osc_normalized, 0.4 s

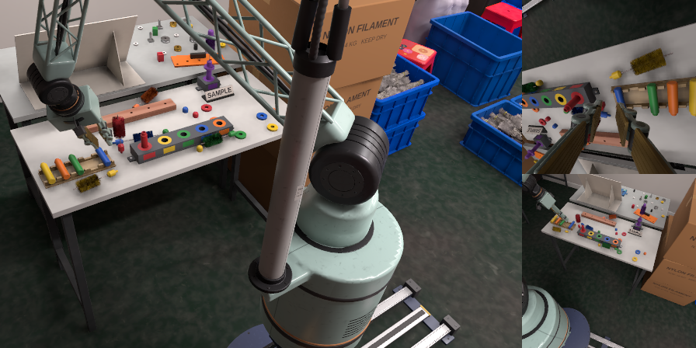R 745 279 896, 29 -39 -87, 40 88 -26, 30. Base. Camera -435 635 1858, 56 -49 -67, -57 -81 11

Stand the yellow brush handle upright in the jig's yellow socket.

[0.083, 0.269, 0.029, 0.119, 0.317, 0.012, 0.65, 0.000, 0.000, 0.000]
